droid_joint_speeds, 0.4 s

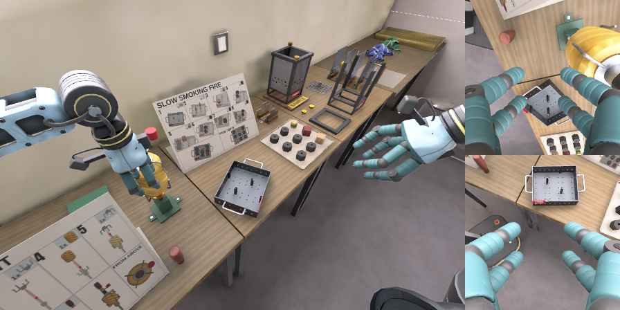R joints 64 122 -59 126 134 -66 36, 347 -363 369, 34 48 -81, 82 -58 0, 45, tips 19 -31 131, 19 31 131, -19 31 131, -19 -31 131. L joints 101 43 -93 109 -81 88 81, 445 123 309, 3 -7 -100, 96 27 1, 37, tips 19 26 131, 19 -27 131, -19 -26 131, -19 26 131. Torso joints 808. Base. Head -13 47. Camera 130 -18 688, 67 -15 -73, -22 -98 0

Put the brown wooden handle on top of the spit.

[0.00, 0.00, -0.01, 0.00, 0.00, 0.01, 0.00, 0.60, 0.000, 0.000, 0.000, 0.000, 0.000, 0.000, 0.000, 0.000, 0.000, 0.000, 0.000, 0.000, -0.34, -0.02, -0.36, 0.46, -0.55, -0.32, 0.16, 0.67, 0.000, 0.000, 0.000, 0.000, 0.000, 0.000, 0.000, 0.000, 0.000, 0.000, 0.000, 0.000, 0.004, 0.000, 0.000, 0.000, 0.00, 0.00]
